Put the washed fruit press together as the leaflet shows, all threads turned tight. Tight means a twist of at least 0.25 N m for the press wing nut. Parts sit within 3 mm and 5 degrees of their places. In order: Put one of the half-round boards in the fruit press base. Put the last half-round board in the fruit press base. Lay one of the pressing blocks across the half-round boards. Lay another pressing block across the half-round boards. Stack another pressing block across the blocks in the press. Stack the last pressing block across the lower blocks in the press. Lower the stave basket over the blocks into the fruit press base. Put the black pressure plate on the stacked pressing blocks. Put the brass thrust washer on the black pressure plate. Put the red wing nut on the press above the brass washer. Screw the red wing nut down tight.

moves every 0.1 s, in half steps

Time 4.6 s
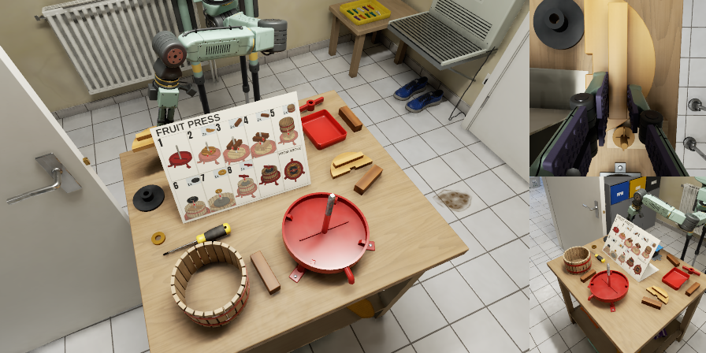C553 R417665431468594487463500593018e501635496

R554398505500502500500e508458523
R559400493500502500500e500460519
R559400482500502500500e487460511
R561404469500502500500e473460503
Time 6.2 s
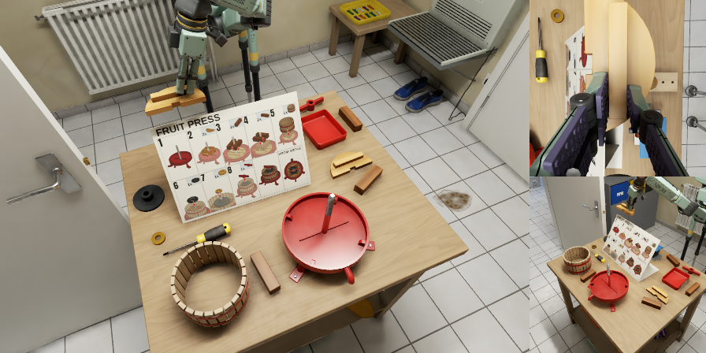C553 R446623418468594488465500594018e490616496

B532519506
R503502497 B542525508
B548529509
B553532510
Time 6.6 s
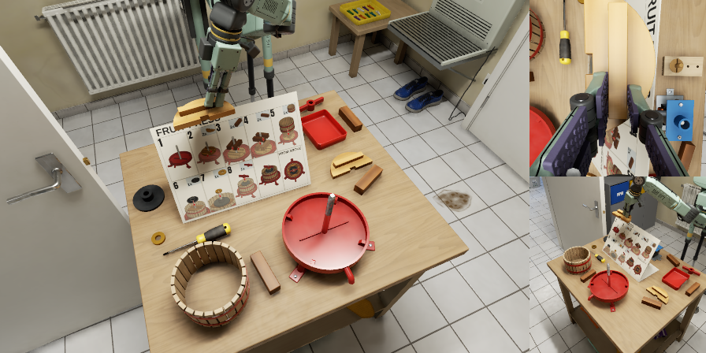C553 R468623404468594488463500593018e507616484

B555533510
B553532510
B550530510
B545527509
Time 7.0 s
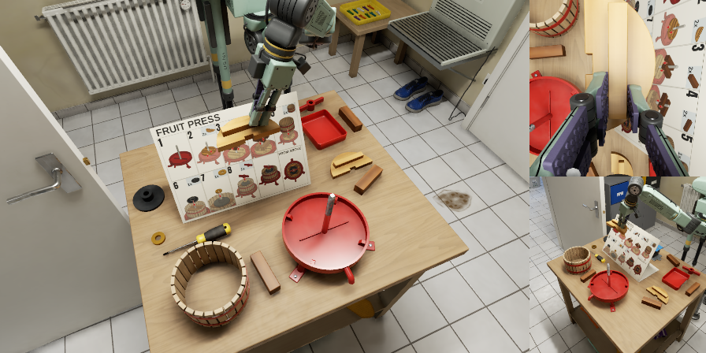C553 R494623387468594487460500592018e531616469

B539523507
B530517505
B518511503
B507504502
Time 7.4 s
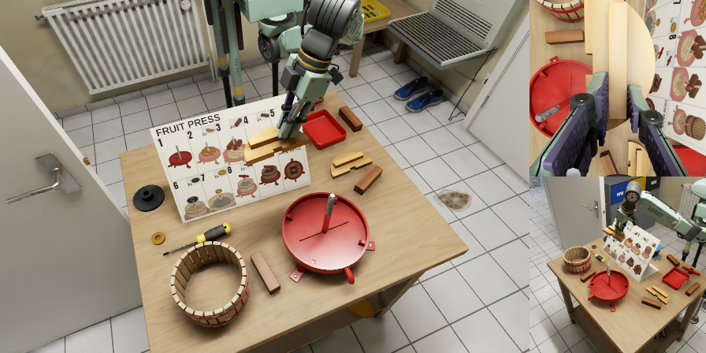C553 R508623379468594487459499591018e545616460

hold
hold
hold
hold
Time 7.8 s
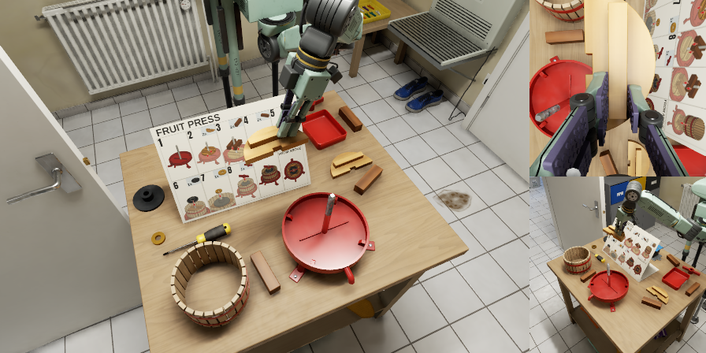C553 R507623379468594486459500591018e545616460

hold
hold
R512516498
R525538498
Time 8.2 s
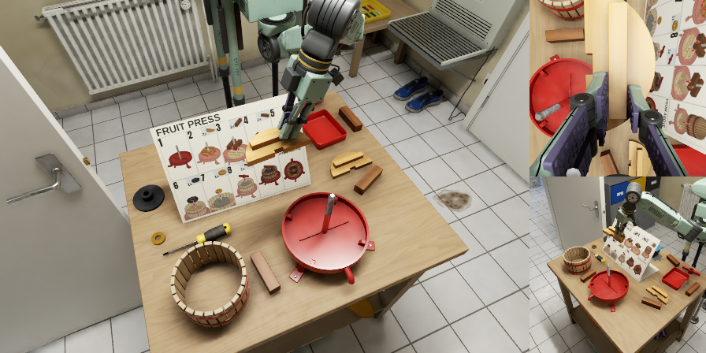C553 R509626379469594486459500591018e547617460

R545568495500502500500
R559592493500504500500e564552514
R566604490501504502500e563558517
R570610489e558562516
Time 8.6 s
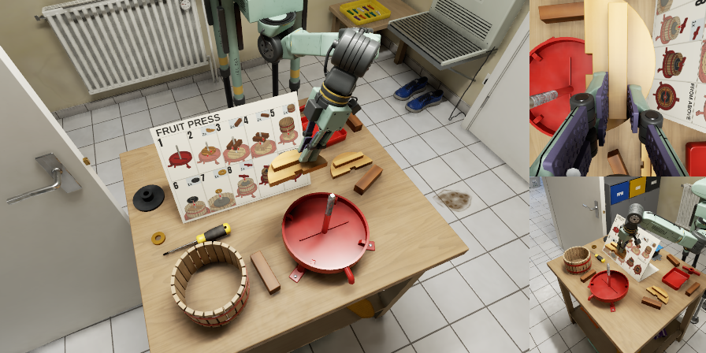C553 R521646377468594487461500592018e559628463

R569608485500502500500e546560512
R566604482500504500500e535556509
R560596484
R552582485
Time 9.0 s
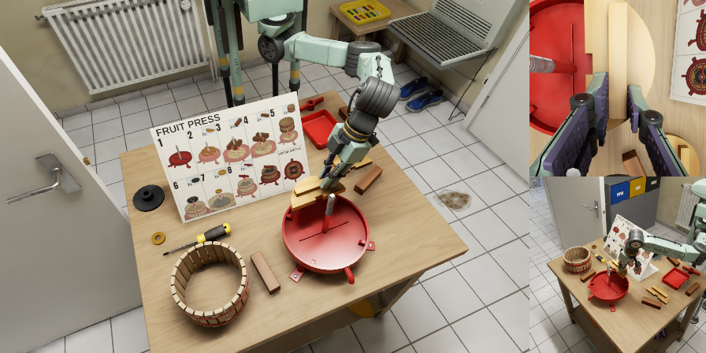C553 R535668374467594488463499593018e567640465

R537560490499502498500
R519538494
R508516497
hold
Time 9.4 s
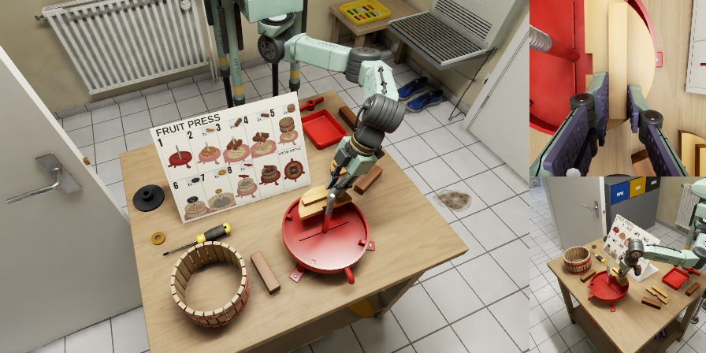C553 R539675372468594488464500593018e569646465

hold
R500498500
R499500498
R498512488
R495526479
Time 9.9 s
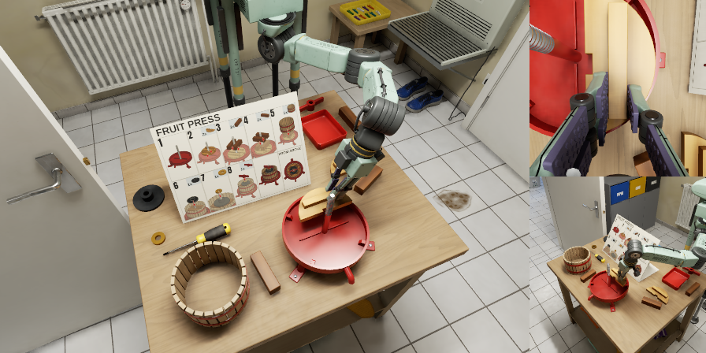C553 R538678370468594488464499593018e568647463

R495534472
R496536470e481508481
R494534477
R497528486
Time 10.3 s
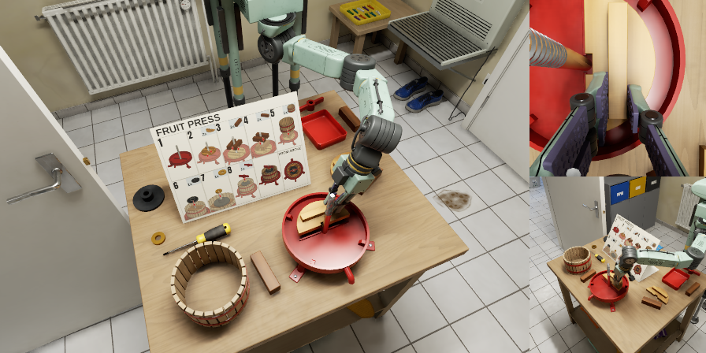C553 R538685365468594488464499593018e565649460

R500524494
R501518497
R500508500
hold
